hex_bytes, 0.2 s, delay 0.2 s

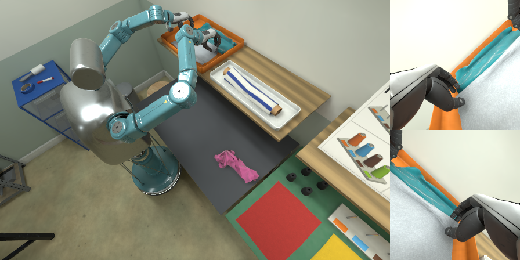R 13 633 869, 26 95 19, 76 -33 56, 23, tips 15 28 124, 21 66 125, 4 65 125. L -120 633 1048, 27 94 19, -76 33 -57, 24, tips 15 -27 124, 21 -66 125, 4 -65 125. Base. Camera 1073, -11 86 50, 99 13 0

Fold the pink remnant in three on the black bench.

7FF85781A7C6800800C358008008008008008008008008008097AD81783B7FE800C5A8017F47FD800800800800800800800800800
